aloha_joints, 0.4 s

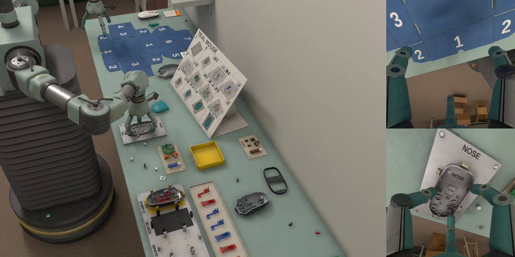R joints 88 60 -99 116 -125 97 -58, 423 -307 37, 0 0 -100, -8 -100 0, 73, tips 0 -37 146, 42 25 147, -41 25 146. L joints 112 74 -109 122 -118 108 -66, 374 378 133, 0 0 -100, 21 -98 0, 142, tips 0 82 147, 71 -41 147, -71 -41 147. Torso joints 309. Base. Camera 235 -1484 1175, 24 67 -70, 95 -32 1
[1.954, 1.295, -1.896, 2.135, -2.066, 1.887, -1.143, 1.00, 0.000, 0.082, 0.147, 0.071, -0.041, 0.147, -0.071, -0.041, 0.147, 1.539, 1.054, -1.735, 2.031, -2.184, 1.689, -1.016, 0.52, 0.000, -0.037, 0.146, 0.042, 0.025, 0.147, -0.041, 0.025, 0.146, 0.309, 0.000, 0.000, 0.000]

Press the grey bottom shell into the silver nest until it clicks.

[1.953, 1.288, -1.896, 2.129, -2.064, 1.887, -1.143, 1.00, 0.000, 0.082, 0.147, 0.071, -0.041, 0.147, -0.071, -0.041, 0.147, 1.501, 1.054, -1.741, 2.022, -2.202, 1.648, -1.001, 0.51, 0.000, -0.038, 0.146, 0.042, 0.025, 0.147, -0.038, 0.021, 0.149, 0.308, 0.000, 0.000, 0.000]
